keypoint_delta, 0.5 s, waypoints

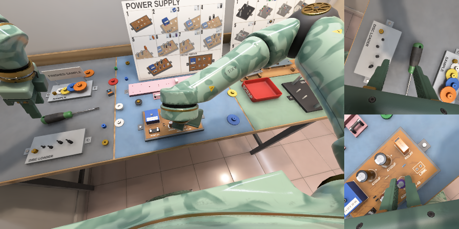R 39 413 237, 11 93 34, 95 0 -31, 15. L -405 327 232, -34 93 -12, -35 -1 94, 46. Base. Head -12 58. Camera 463, 0 85 53, 100 0 0

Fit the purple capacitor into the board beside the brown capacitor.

R502511501513500495486500503 L500500500500500500500500500 B500500500
